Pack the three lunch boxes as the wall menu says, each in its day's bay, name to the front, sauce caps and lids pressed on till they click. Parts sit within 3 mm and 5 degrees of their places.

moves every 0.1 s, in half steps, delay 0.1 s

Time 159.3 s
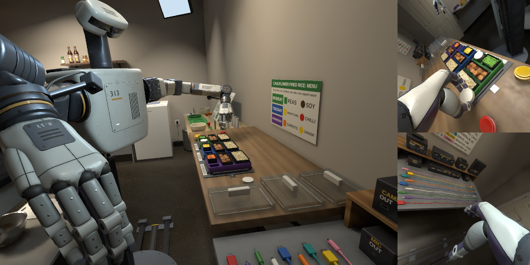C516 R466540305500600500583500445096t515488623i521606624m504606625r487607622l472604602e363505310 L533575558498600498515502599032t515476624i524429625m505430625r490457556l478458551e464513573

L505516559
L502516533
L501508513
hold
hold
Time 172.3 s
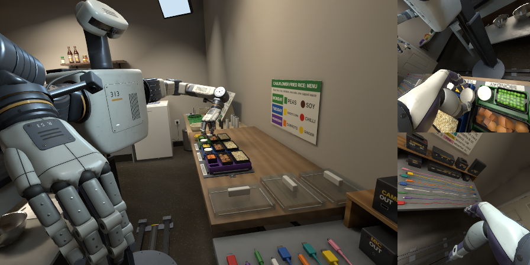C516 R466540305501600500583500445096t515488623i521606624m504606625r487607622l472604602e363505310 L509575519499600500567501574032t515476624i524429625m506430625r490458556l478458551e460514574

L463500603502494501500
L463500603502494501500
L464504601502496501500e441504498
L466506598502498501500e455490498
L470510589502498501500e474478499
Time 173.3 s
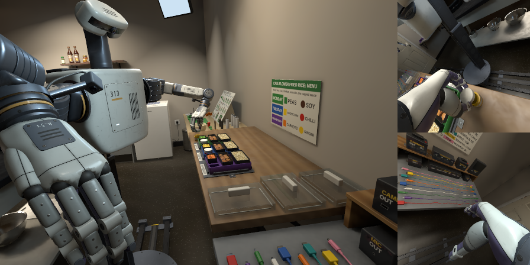C516 R466540305500600500583500445096t515488623i521606624m504606625r487607622l472604602e363505310 L494579562498600500562501578032t515476624i524429625m506430625r490458556l478458551e436511574

hold
L502512501
L502524501502500501500
L502528501
L502528501t506458481i496525491r500499500
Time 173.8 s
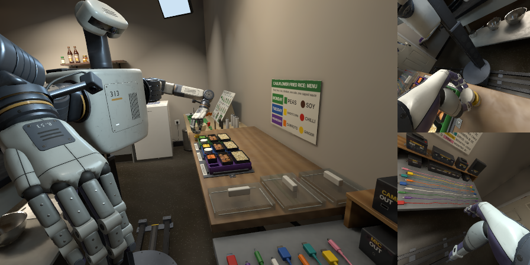C516 R466540305500600500583500445096t515488623i521606624m504606625r487607622l472604602e363505310 L494581562498600501562501578032t515476624i524429625m506430625r490458556l478458551e437511575

L502526501
L500522500
L500522500
L499528502
L501528503t504456481i498523493m499520492
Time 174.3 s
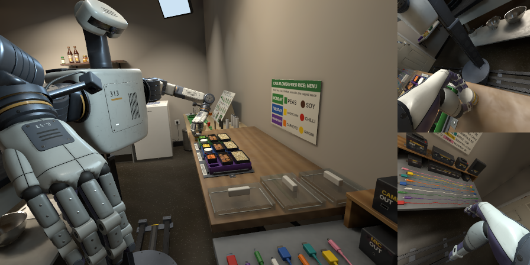C516 R466540305501600500583500445096t515488623i521606624m504606625r487607622l472604602e363505310 L494587562498600501562501578032t516477624i523430625m506431624r490457556l478458551e439511575

L501522503
L502508504
L501492503
L501480503
L500470500
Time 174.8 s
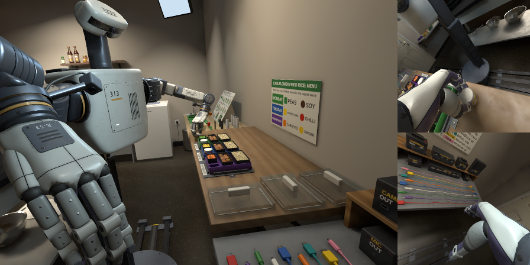C516 R466540305500600500583500445096t515488623i521606624m504606625r487607622l472604602e363505310 L494586563498600501562501578032t516477624i524430625m504431625r490457556l478458551e439511575

L499462497
L499462497
L500476500
hold
hold
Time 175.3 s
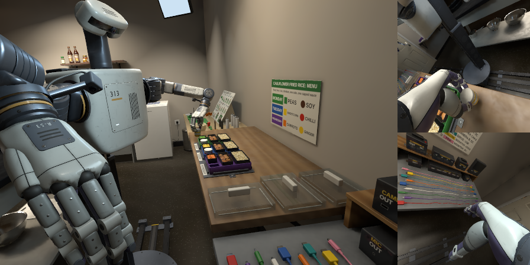C516 R466540305501600500583500445096t515488623i521606624m504606625r487607622l472604602e363505310 L494578562498600501562501578032t515477624i524430625m504431625r490457556l478458551e437509574

hold
hold
L501482496t505460483i497522493m501519492
L502464487t504466488i497518495m501515494e498480499
L507452461t503471491i498516496m501513495e498476499
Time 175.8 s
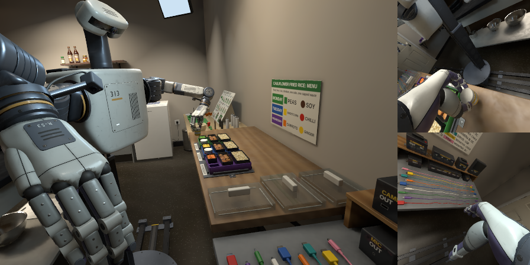C516 R466540305500600500583500445096t515488623i521606624m504606625r487607622l472604602e363505310 L494576562498600501562501578032t516477624i524430625m505431625r490457556l478458551e437509574

L511452432t502474493i498514497m501512496e503488499
L515462411t502476493i498513497m501511496
L519476399t502477494i498512497m501510497
L521488393t502478494i498511497
L519496392t501479495m500509497
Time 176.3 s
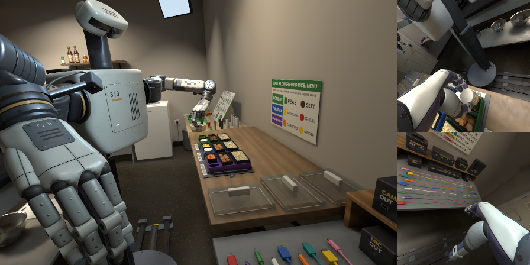C516 R466540305500600500583500445096t515488623i521606624m504606625r487607622l472604602e363505310 L498566538497600502562500578033t516478624i524430625m506431625r490457556l478458551e441506575

L519500392497500501500i499510498
L517500390t501480495
L519500392i499509498
L520500390
L519502392t501481496
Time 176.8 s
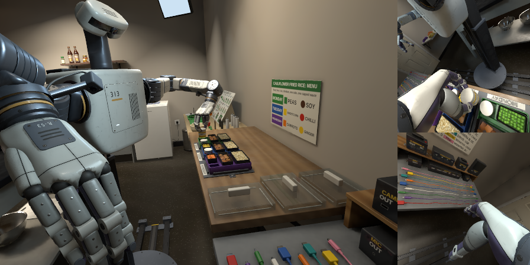C516 R466540305500600500583500445096t515488623i521606624m504606625r487607622l472604602e363505310 L502566509497600501562501578033t516478624i524429626m506431625r490457556l478458551e459508574

L519502392
L519500392t502481496
L521500393
L521502393
L520502390
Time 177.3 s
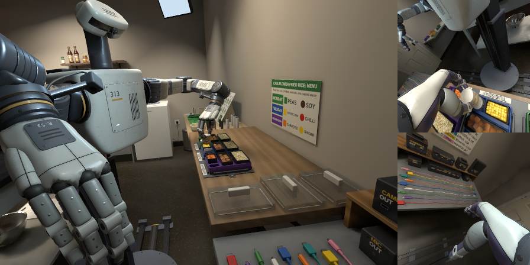C516 R466540305500600500583500445096t515488623i521606624m504606625r487607622l472604602e363505310 L506566484497600501562501578034t517479625i524430625m506431625r490457556l478458551e479511568

L520504390e601510438
L518510393e594504434
L518520400
L517530412
L512536440
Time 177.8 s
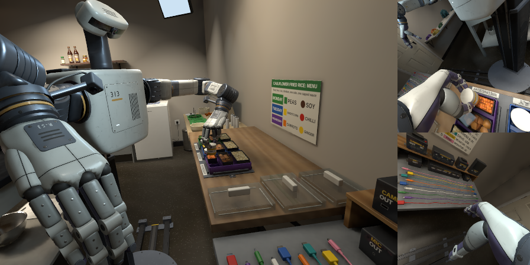C516 R466540305500600500583500445096t515488623i521606624m504606625r487607622l472604602e363505310 L511569456497600501562501578034t517479625i524430625m506431625r490457556l478458551e504514551

L506538470
L501524491
hold
L502500501
hold
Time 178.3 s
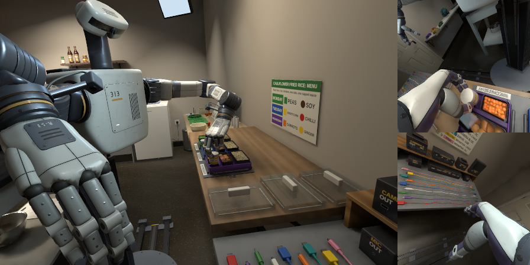C516 R466540305500600500583500445096t515488623i521606624m504606625r487607622l472604602e363505310 L512575449497600501562501578034t517479625i524430625m506431625r490457556l478458551e511517544

hold
hold
L498516499501500498500
L499532497502498497500
L499538497502498497500
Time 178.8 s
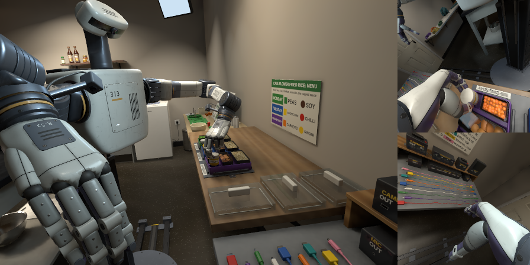C516 R466540305500600500583500445096t515488623i521606624m504606625r487607622l472604602e363505310 L512577449498600501562500578034t517479625i524430625m506431625r490457556l478458551e511517544

L501534498
L498528499501500498500
L498518499
hold
hold
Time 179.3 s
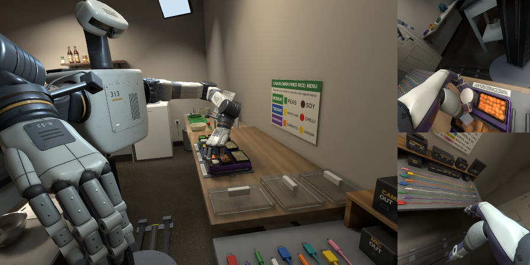C516 R466540305500600500583500445096t515488623i521606624m504606625r487607622l472604602e363505310 L512584449500600502561499579033t517479625i524430625m506431625r490457556l478458551e511520542

Lt501485497i500506499m499506498
Lt500495499i500502499m500502499
L500500500t500501500i500499500m500499500
L500498500t500503500i499497500m501497500
L500488500t500505500i500495500m500495500
L501476498t499504500i499494500m500493500r500502504l500502504
L508472478500496500500t499502500i500496500r500501504l500501503
L515474454500490500500t499500500r500502507l501502506
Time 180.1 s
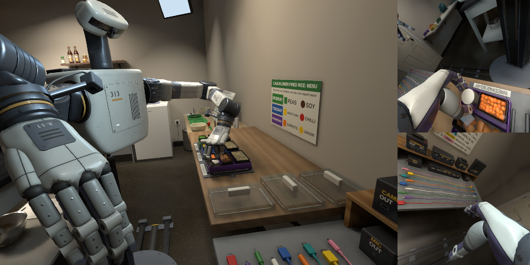C516 R466540305500600500583500445096t515488623i521606624m504606625r487607622l472604602e363505310 L512582449500600502561499579044t517484625i524424625m506426625r490458557l478459551e511519543

L522482425500474500500t499499500l501501503e536494452
L529492406498458499500r500500504l500500502e539492444
L532496398498448499500r500500502l500500502e539494437
L530498397498444499500r500500502l501501502e538494431
L530500397498444499500l501501503e536496427
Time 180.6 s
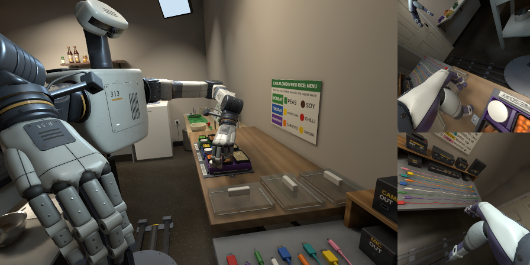C516 R466540305500600500583500445096t515488623i521606624m504606625r487607622l472604602e363505310 L518578429499600502537499593046t516484625i524423625m506423625r490459564l478460557e520518530

L531502395497446498500r500500502e534494419
L532504401497452498500
L529506408498460499500
L522512430498476499500
L513514456499490497500
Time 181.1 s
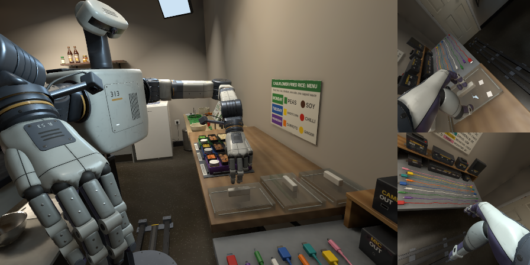C516 R466540305500600500583500445096t515488623i521606624m504606625r487607622l472604602e363505310 L525578402499600501493499600046t516484625i524423625m506423625r490459566l479461560e528517508

L506510480
L502504494
hold
hold
L500512500t499494500i500505500m500504501
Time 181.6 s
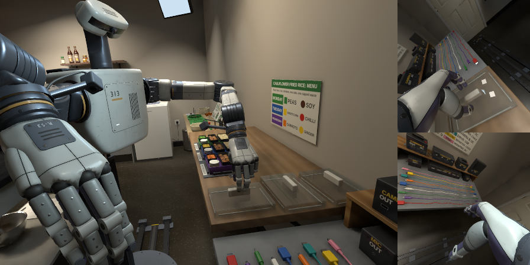C516 R466540305500600500583500445096t515488623i521606624m504606625r487607622l472604602e363505310 L527580396500600500489500599046t516484625i524423625m506423625r490459566l479461560e529519502

L501524498497500501500
L501530498i500505500m500505500
L502528501t500496500i500505500m500506500
L500520500t501496499i499502500m500503499r500500499
L500514500t500498500i500503500m500503500
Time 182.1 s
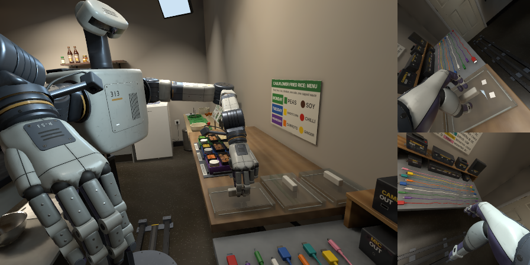C516 R466540305500600500583500445096t515488623i521606624m504606625r487607622l472604602e363505310 L527586396500600499489501599034t515478625i524429625m506428625r490459566l479461560e529522502

Lt500493498i500503499m500503499l500500499
L500502500t500501500i500501500m501500500l500499500
Lt500501500m501500500
Lt500503501r500500501l500500501
Lt500497500i500504500m500504500
Li500505500
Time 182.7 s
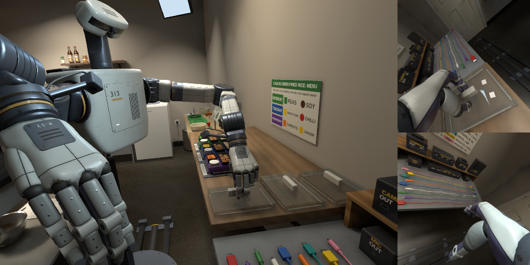C516 R466540305500600500583500445096t515488623i521606624m504606625r487607622l472604602e363505310 L527588396500600499489501599029t515475624i524431625m507431625r490459566l478461560e529523502

Lt500495500i500505500m499505500
Lt500496500i500505500m500505500
Lt500497500i500505500
Lt500496500i500505500m500505500
Lt500496500i500505500m500505500
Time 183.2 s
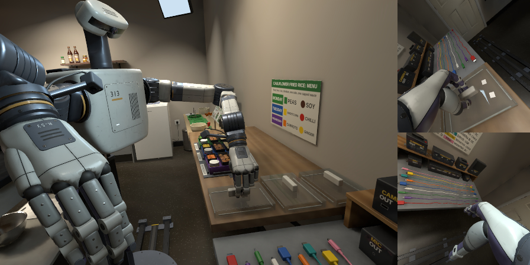C516 R466540305500600500583500445096t515488623i521606624m504606625r487607622l472604602e363505310 L527588396500600499489501599017t515470624i524438625m507438625r490459566l478461560e529523502

Lt500499500i500501500m500505500
Lt500497499i500503499m500501499r500500499
Lt501490497i499505498m499503498r500500498l501500498
Lt501483494i498508497m499506496r500500497
Lt502482494i498508497r500500497l501500497
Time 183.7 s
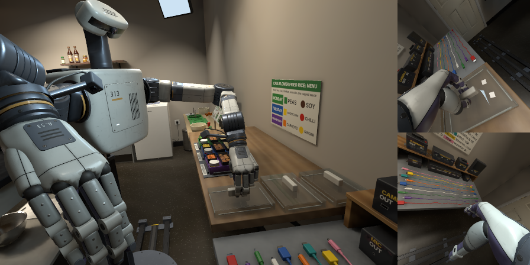C516 R466540305500600500583500445096t515488623i521606624m504606625r487607622l472604602e363505310 L527588396500600499489501599012t515468624i524441625m506441625r490459565l479461559e529523502

L500498500i499509497m500507497r500500497l501500497
L500486500i499509497r500500497
L501470503t502484495r500500497l501500497
L499450519r500500497e500470522
L497438539e496458541
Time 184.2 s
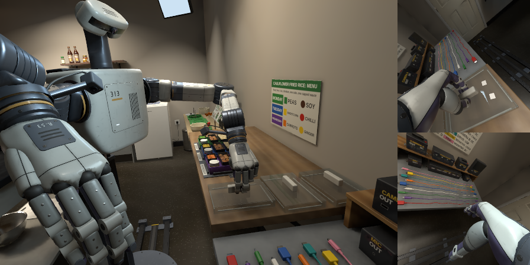C516 R466540305500600500583500445096t515488623i521606624m504606625r487607622l472604602e363505310 L527584397500600499489501599011t515467624i524441625m507441625r490460561l479461555e529522502

L494442569r500499497l500500498
L491456594
L491472608
L490486612r499499498l500499499
L489494614
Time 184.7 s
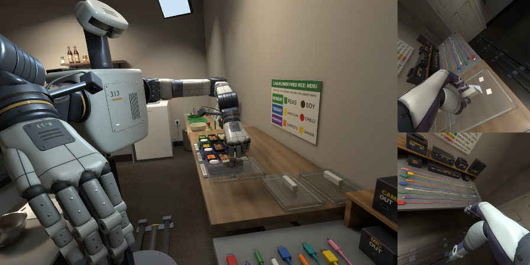C516 R466540305501600500583500445096t515488623i521606624m504606625r487607622l472604602e363505310 L525572419500600499489501599011t515467624i524441625m507441625r490459558l479461553e524514522

L490498612
L490500612
L490500612r500498499l500499499
L490498612500500500500
L492498614
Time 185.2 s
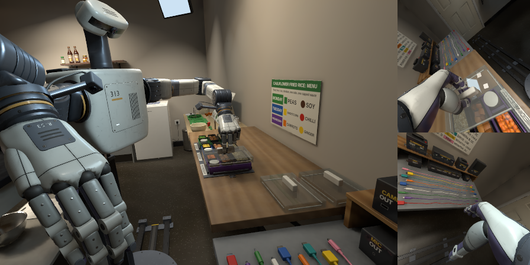C516 R466540305501600500583500445096t515488623i521606624m504606625r487607622l472604602e363505310 L523571448500600499489501599011t515467624i524441625m507441625r490458556l478459551e505514550

L490500612
L490500612
L490498612
Re501500498 L490498612e394496541
L490498612
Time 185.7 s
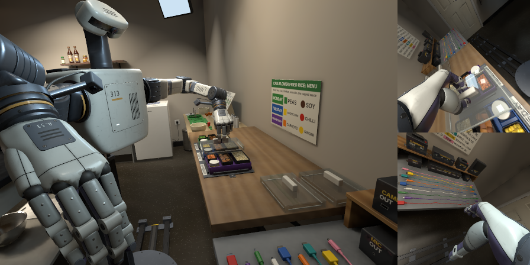C516 R466540305501600500583500445096t515488623i521606624m504606625r487607622l472604602e363505310 L521571479500600498489502599011t515467624i524441625m507441625r490457556l478459551e478511568

L491498611
L492500614
L492500614500500500500
L490500612e431504505
L491502611e438506501
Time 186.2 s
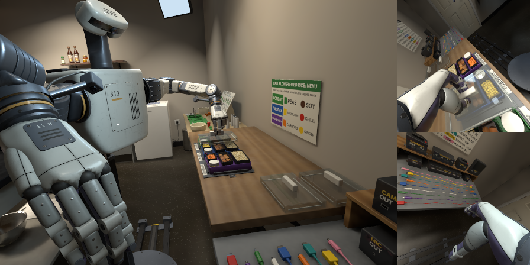C516 R466540305501600500583500445096t515488623i521606624m504606625r487607622l472604602e363505310 L519570509501600498489502599011t515467624i524441625m507441625r490457556l478459551e452510575

L491504608e452508499
L492508599
L495514574
L498516549
L499512523
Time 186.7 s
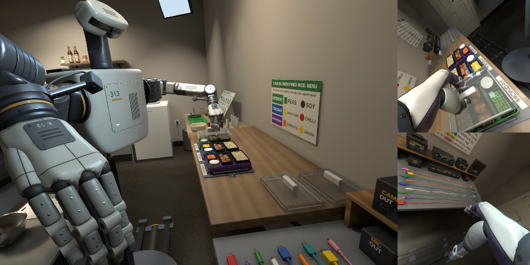C516 R466540305501600500583500445096t515488623i521606624m504606625r487607622l472604602e363505310 L517573533500600497489503599011t515467624i524441625m507441625r490457556l478459551e440512575

hold
L500500500
hold
hold
L501508498501498503500
L501516496502496504500
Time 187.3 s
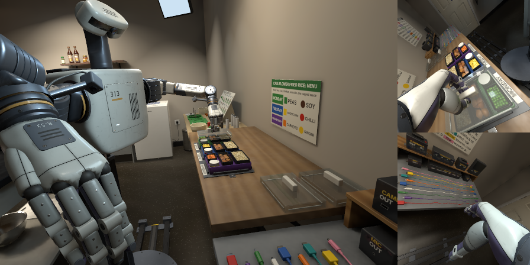C516 R466540305500600500583500445096t515488623i521606624m504606625r487607622l472604602e363505310 L517574535500600498489502599011t515467624i524441625m507441625r490457556l478459551e440512575

L501518496
L499516497502498501500
L500514500500498500500
L500510500
L500508500
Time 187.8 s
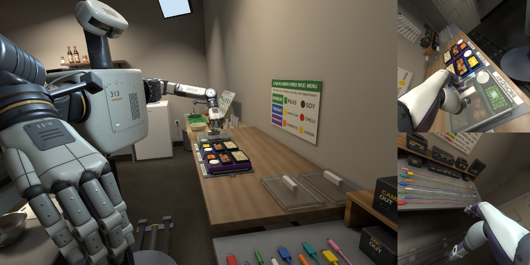C516 R466540305500600500583500445096t515488623i521606624m504606625r487607622l472604602e363505310 L517578534498600499486501599011t515467624i524441625m507441625r490457556l478459551e441512575

hold
L501502498
hold
L500500500
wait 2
L500508500t503484495l500499500
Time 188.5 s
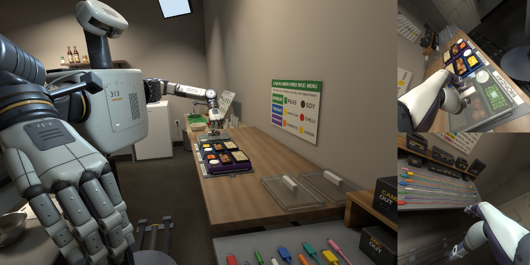C516 R466540305500600500583500445096t515488623i521606624m504606625r487607622l472604602e363505310 L517579534498600499486501599011t515467624i524441625m507441625r490457556l478459551e441512575

L500516500
L500522500
L500528500
L500530500t502483495
L499526502
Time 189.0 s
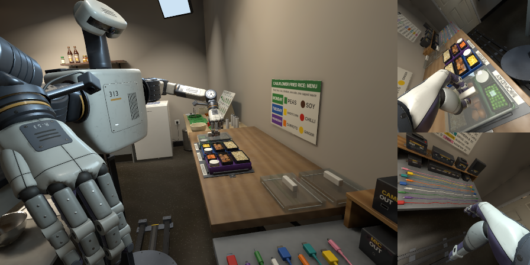C516 R465540305501600500583499445096t515488623i521606624m504606625r487607622l472604602e363505310 L517580534499600499486501599011t515467624i524442625m507441625r490457556l478458551e442512575

L501516503
L502504501
L502492501
L500484500
L498484499
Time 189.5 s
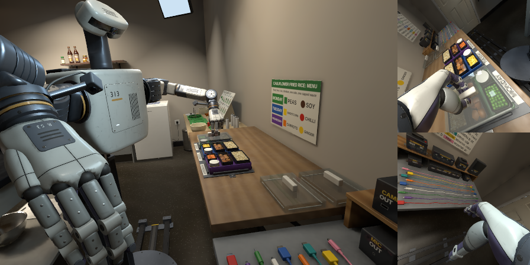C516 R466540305500600500583500445096t515488623i521606624m504606625r487607622l472604602e363505310 L517580534498600499486500599011t515467624i524441625m507441625r490457556l478458551e442512575

hold
hold
L500496500
hold
L500500500
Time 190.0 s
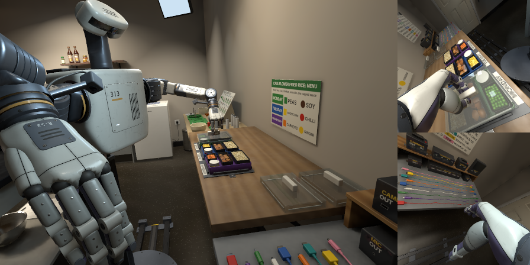C516 R466540305500600500583500445096t515488623i521606624m504606625r487607622l472604602e363505310 L517578534498600499486501599011t515467624i524441625m507441625r490457556l478458551e441511575

L500504500
L500506500
L500506500
hold
hold
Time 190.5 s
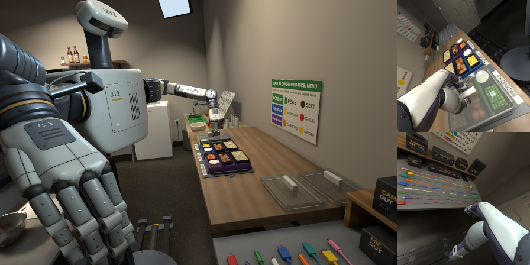C516 R466540305500600500583500445096t515488623i521606624m504606625r487607622l472604602e363505310 L517580535498600499486501599011t515467624i524441625m507441625r490457556l478458551e442511575

Lt501488496i499507498m499506498
L501498498t500496499i500502499m500502499
Lt500501500i500499500m500499500
L500496500t500503500i500497500m500497500
L500486500t500504500i500495500m500495500
L499474497t500511500i500488500m500489500r500502504l501502503
L505462486t500508500r500501503l500501503e500502500
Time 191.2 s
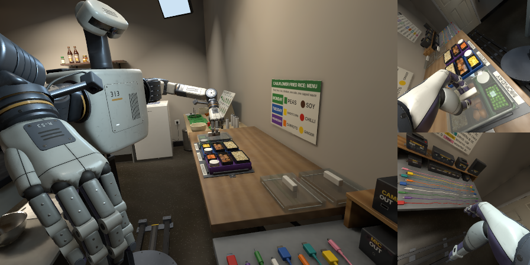C516 R466540305500600500583500445096t515488623i521606624m504606625r487607622l472604602e363505310 L518577534499600499486501599019t515471625i524437625m506437625r490457556l478458551e442511575

L513458470500498500500t500505500i499493500r500502507l501502506e509502501
L528468439500494500500m500498500r500501504l500501503e530500502
L536484413500488500500e548498501
L541494402500478500500r500500502l500500502e554496499
L542498400500470500500r500500502e558494497
